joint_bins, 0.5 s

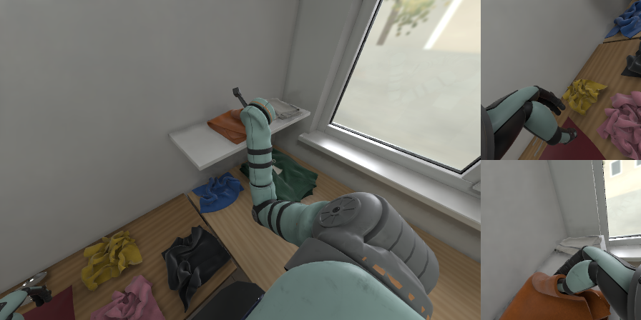R joints 35 13 26 124 17 -112 113, 500 -437 1274, 88 2 -47, 3 -100 2, 1, tips 9 29 106, 14 43 105, 4 42 107. L joints 41 81 -58 137 59 -71 86, 373 242 1054, 0 0 -100, -98 20 0, 36, tips 13 -15 104, 17 -64 105, 3 -63 105. Torso joints 392. Base. Head -40 40. Camera 64 -55 1532, 58 -49 -65, -64 -77 1

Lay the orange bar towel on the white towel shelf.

97 141 148 124 149 178 122 2 128 128 128 128 128 128 128 128 128 128 128 128 128 128 128 128 115 128 128 128 128 128 128 128 128 128 128 128 128 128 128 128
